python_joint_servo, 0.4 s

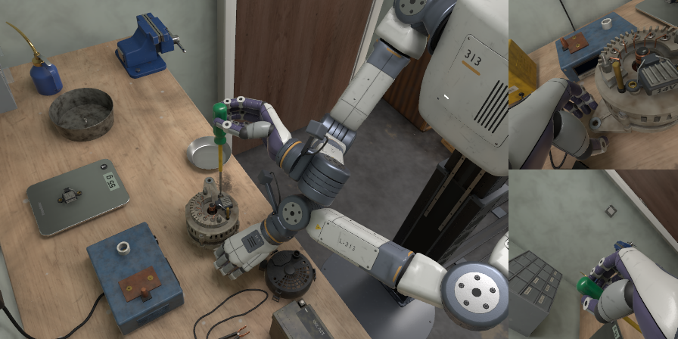R joints 31 -1 -35 100 -88 -113 138, 551 -229 365, 78 -63 -3, -62 -78 6, 19, tips 16 33 123, 20 67 126, 4 66 124, -12 65 123, -28 64 109. L joints 61 7 -91 78 26 -58 91, 579 -115 52, 0 -28 -96, -100 1 0, 44, tips 15 -17 124, 21 -76 125, 4 -76 125, -12 -76 122, -28 -79 109. Torso joints 845. Base. Camera 833 280 914, -38 -52 -77, -85 53 6
right.servo_j([0.543, -0.016, -0.612, 1.743, -1.533, -1.974, 2.400])
right.gripper.move(0.019)
right.move_thumb(0.016, 0.033, 0.123)
right.move_index(0.020, 0.067, 0.126)
right.move_middle(0.004, 0.066, 0.124)
right.move_ring(-0.012, 0.065, 0.123)
right.move_little(-0.028, 0.064, 0.109)
left.servo_j([1.066, 0.131, -1.590, 1.358, 0.458, -1.017, 1.596])
left.gripper.move(0.044)
left.move_thumb(0.015, -0.017, 0.124)
left.move_index(0.021, -0.076, 0.125)
left.move_middle(0.004, -0.076, 0.125)
left.move_ring(-0.012, -0.076, 0.122)
left.move_little(-0.028, -0.079, 0.109)
torso.move(0.845)
base.move(0.000, 0.000, 0.000)

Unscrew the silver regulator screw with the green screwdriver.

right.servo_j([0.529, -0.027, -0.593, 1.738, -1.543, -1.952, 2.409])
right.gripper.move(0.004)
right.move_thumb(0.016, 0.057, 0.114)
right.move_index(0.020, 0.053, 0.121)
right.move_middle(0.004, 0.056, 0.121)
right.move_ring(-0.012, 0.061, 0.122)
left.servo_j([1.065, 0.130, -1.590, 1.355, 0.457, -1.015, 1.596])
left.move_middle(0.004, -0.077, 0.125)
left.move_ring(-0.012, -0.077, 0.122)
